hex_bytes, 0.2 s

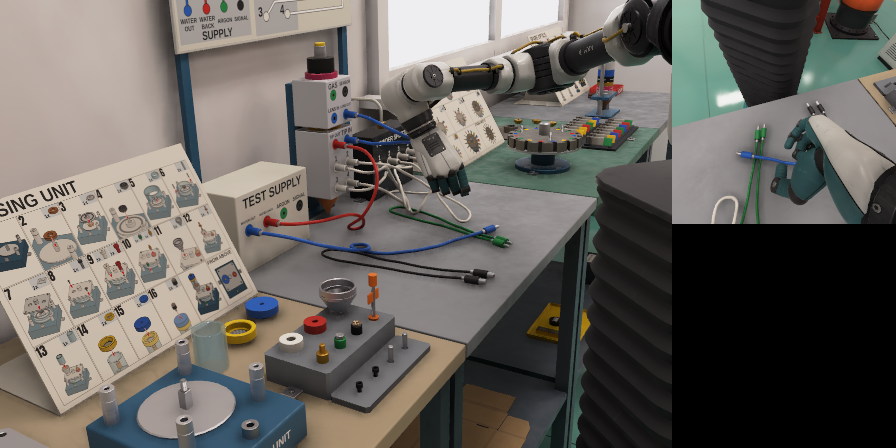R 227 429 1370, 32 85 42, 30 33 -90, 12, tips 17 28 106, 18 67 107, 7 43 75, -10 40 66, -21 39 60. Base. Camera 548, -1 34 94, 100 4 0

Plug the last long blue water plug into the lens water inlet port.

8BD81391170178254DDD5800800800800800800800800800800800800800800800800800800
